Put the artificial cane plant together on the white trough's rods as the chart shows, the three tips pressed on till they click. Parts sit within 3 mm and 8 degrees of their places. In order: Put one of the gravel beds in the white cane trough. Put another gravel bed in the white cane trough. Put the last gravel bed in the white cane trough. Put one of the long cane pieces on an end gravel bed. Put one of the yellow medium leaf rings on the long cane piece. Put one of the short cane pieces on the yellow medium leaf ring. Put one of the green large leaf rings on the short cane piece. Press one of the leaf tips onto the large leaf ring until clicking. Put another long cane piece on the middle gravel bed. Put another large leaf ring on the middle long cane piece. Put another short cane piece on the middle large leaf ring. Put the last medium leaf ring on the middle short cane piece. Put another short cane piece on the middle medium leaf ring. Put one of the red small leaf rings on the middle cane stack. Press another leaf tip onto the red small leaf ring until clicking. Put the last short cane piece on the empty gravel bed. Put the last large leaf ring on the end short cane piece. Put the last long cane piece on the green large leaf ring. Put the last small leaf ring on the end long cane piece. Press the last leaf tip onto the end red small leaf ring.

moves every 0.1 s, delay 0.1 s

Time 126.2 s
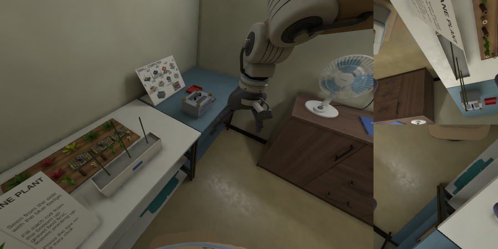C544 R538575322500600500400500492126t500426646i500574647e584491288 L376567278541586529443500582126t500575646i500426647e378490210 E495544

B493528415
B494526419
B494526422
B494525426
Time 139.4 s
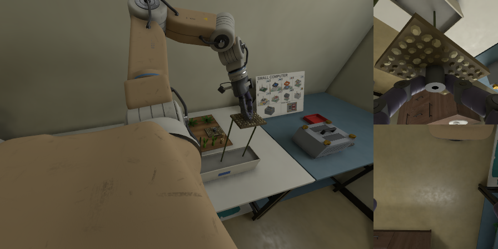C540 R594576204500600500478500598126t500426646i500574647e577501154 L565577352541587473553501585015t500516645i500484646e480504361 E577540

L510501492
hold
hold
hold
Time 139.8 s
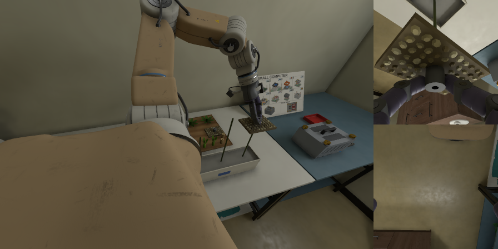C540 R594576204500600500478500598126t500426646i500574647e577501154 L568578350542587474553500585015t500516645i500484646e482504361 E577540

L499499499
L500500500
L499502500
L499504499
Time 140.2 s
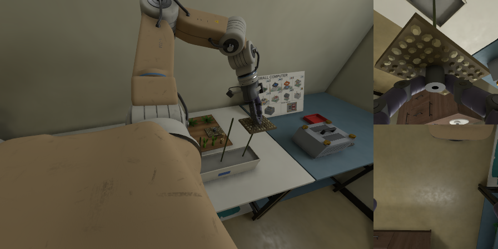C540 R594576204500600500478500598126t500426646i500574647e577501154 L568578350542587473553500585015t500516645i500484646e482504361 E577540

L499506499
L499507499
L498510499
L498514498
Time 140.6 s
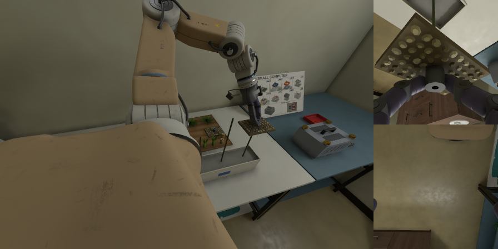C540 R594576204500600500478500598126t500426646i500574647e577501154 L568581350542587473553500585015t500516645i500484646e483506362 E577540

L498521498
L499527499
L499534499
L499539499
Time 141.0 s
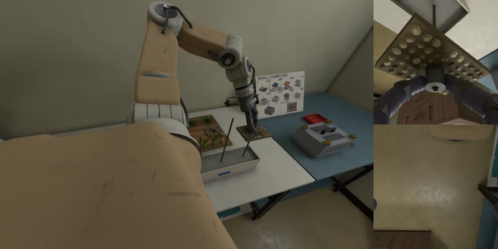C540 R594576204500600500478500598126t500426646i500574647e577501154 L568592350542587473553500585015t500516645i500484646e486511365 E577540

L498543499
L498542499
L499539499
L499535499
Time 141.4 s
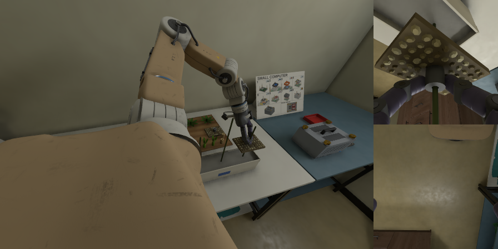C540 R594576204500600500478500598126t500426646i500574647e577501153 L568610350542587473553501585015t500516645i500484646e491519368 E577540

L499528499
L498521499
L499513499
L499507499
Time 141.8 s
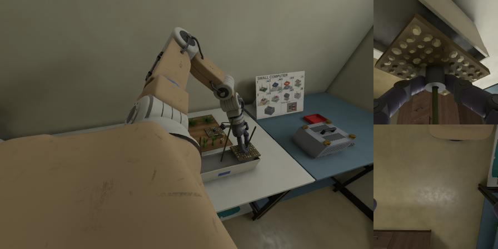C540 R594576204500600500478500598126t500426646i500574647e577501153 L568622350542587473553500585015t500516645i500484646e495524368 E577540

L499502499
L499499499
hold
hold
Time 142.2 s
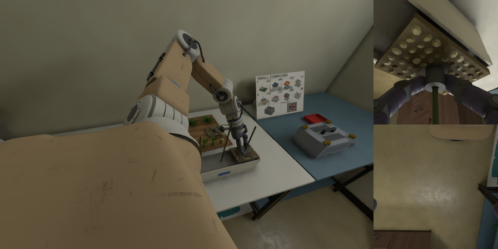C540 R594576204500600500478500598126t500426646i500574647e577501153 L568624350542587473553500585015t500516645i500484646e496524369 E577540

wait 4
L499500499
L499503499500499500500
L499506499
L499507499
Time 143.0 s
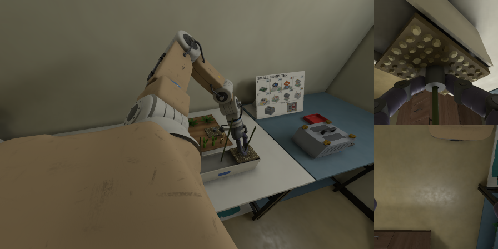C540 R594576204500600500478500598126t500426646i500574647e577501153 L568625350542587474552500585015t500516645i500484646e496525369 E577540

L499506499
L499504499
L499502499
L499500499
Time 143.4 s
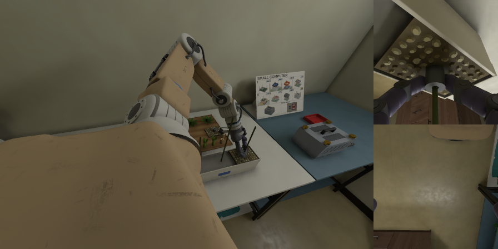C540 R594576204500600500478500598126t500426646i500574647e577501153 L568628350542587474552500585015t500516645i500484646e498527369 E577540

L499499499
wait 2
Lt500493498i500511496
Lt500499500i500501500
Lt500502500i500498500
Lt500504500i500496500
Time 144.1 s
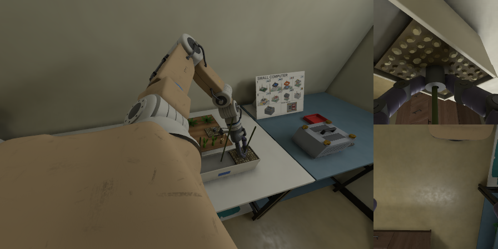C540 R594576204500600500478500598126t500426646i500574647e577501153 L568628350543587474552500585019t500518646i500482646e498527369 E577540

L499499499
hold
Lt500501500
Lt500501500i500499500
L495494501t500504500i500496500
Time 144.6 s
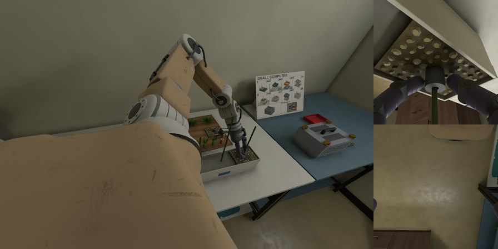C540 R594576204500600500478500598126t500426646i500574647e577501153 L568629350543587474552500585025t500521646i500479646e498527369 E577540

L489488505t500504500
L481482510
L473477514e466492501
L466477519e465487498
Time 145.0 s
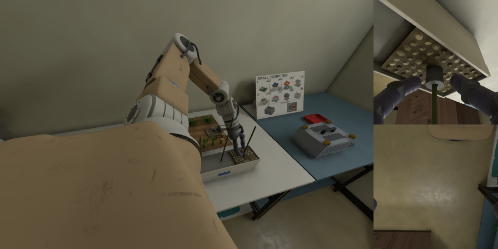C540 R594576204500600500478500598126t500426646i500574647e577501153 L562623354543586474552500585032t500525646i500476646e487526370 E577540

L459481524500501500500e471479494
L456488528500502501500
L453491532501503501500
L454493533501503501500
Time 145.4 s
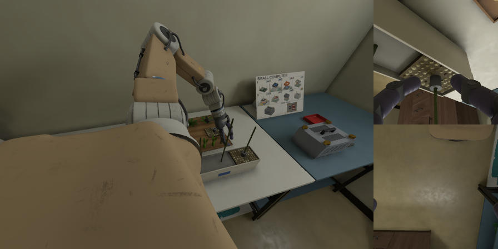C540 R594576204500600500478500598126t500426646i500574647e577501153 L547618364542586473553500585032t500525646i500476646e477516367 E577540

L454493533500503500500
L453494532500503500500
L453495531500503500500
L453497530500503500500
